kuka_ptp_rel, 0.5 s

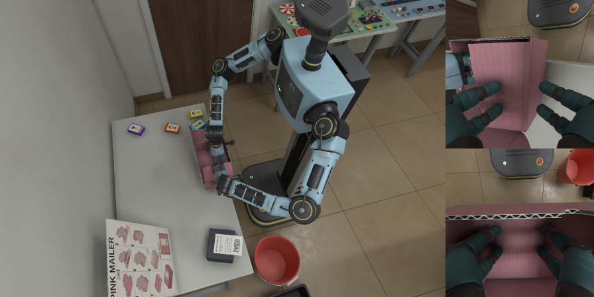R joints 57 18 -95 85 59 -73 -16, 403 -27 817, 0 0 -100, 3 100 0, 54, tips 19 -35 131, 19 35 131, -19 35 131, -19 -35 131. L joints 42 50 -70 97 85 -55 -56, 426 115 876, -1 -54 -84, 1 84 -54, 48, tips 19 32 116, 19 -32 115, -19 -32 115, -19 32 116. Torso joints 801. Base. Camera 542 646 2016, -13 -51 -85, -97 26 -1

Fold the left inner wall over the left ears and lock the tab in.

R: PTP_REL {A1 0.00, A2 -0.02, A3 -0.01, A4 0.02, A5 -0.02, A6 -0.03, A7 0.05}
R: GRIP(61.5)
R: SET_index({index_x 0.0, index_y 1.3, index_z -1.2})
R: SET_middle({middle_x 0.0, middle_y 1.1, middle_z -0.8})
R: SET_ring({ring_x 0.0, ring_y -1.2, ring_z 0.2})
L: PTP_REL {A1 6.42, A2 -9.35, A3 -7.14, A4 -1.15, A5 -17.29, A6 -13.59, A7 17.39}
L: GRIP(48.2)
